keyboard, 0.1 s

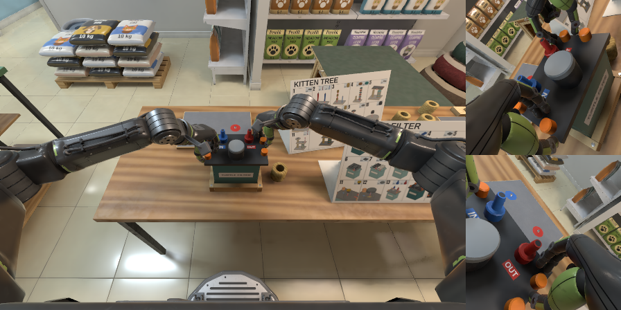R 103 503 459, -1 100 0, -39 0 92, 35, tips 15 22 124, 24 72 125, 7 72 125, -10 40 66, -22 39 60. L -82 504 394, 0 100 0, -58 0 -82, 35, tips 15 -22 124, 24 -72 125, 6 -72 125, -10 -40 66, -22 -39 60. Base. Head 0 52. Camera 682, 0 79 61, 100 0 0

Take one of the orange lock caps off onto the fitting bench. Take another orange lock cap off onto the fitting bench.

R> x6 thumb 0 5 0 index 0 -5 0 middle 0 -5 0 L> x6 thumb 0 -5 0 index 0 5 0 middle 0 5 0
